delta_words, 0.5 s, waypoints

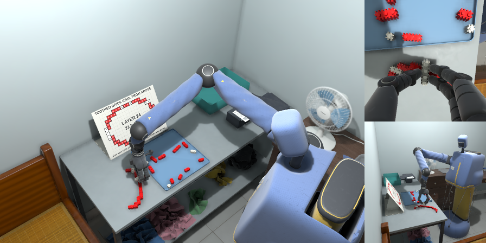R -178 1484 1120, 2 100 -3, 52 -3 -85, 15, tips 0 -19 177, 15 19 178, -15 18 179. Base. Camera 2320, 2 69 72, 100 -3 0

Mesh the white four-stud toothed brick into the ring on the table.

R left 45 down 1 near 130 cw 15 close 15t500504499i500497499m500496499 B500500500
